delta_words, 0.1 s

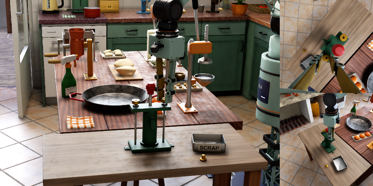R 107 582 1743, 0 100 0, -68 0 74, 31. Camera 1562, 0 31 95, 100 -1 0

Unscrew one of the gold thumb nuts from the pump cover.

R away 1 ccw 13 open 11
